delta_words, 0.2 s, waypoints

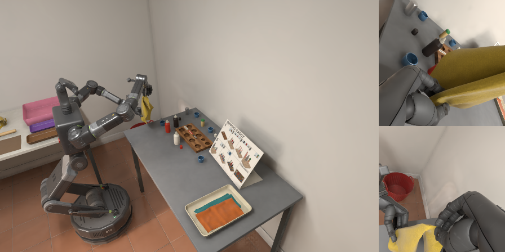R -377 918 1718, -8 100 4, 12 -3 99, 0, tips 16 45 121, 21 59 124, 4 58 124, -13 56 121, -28 58 109. L -427 1122 1734, 44 15 -88, -83 -31 -47, 0, tips 15 -43 123, 21 -56 126, 4 -54 125, -13 -50 122, -28 -52 109. Base. Camera 1281, -1 58 81, 100 2 0

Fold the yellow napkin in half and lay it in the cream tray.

R right 0t500507497i500494498m501498499r500501500l500500500 Lt502488495i499510496m500504498r500501500l500500500 B500500500
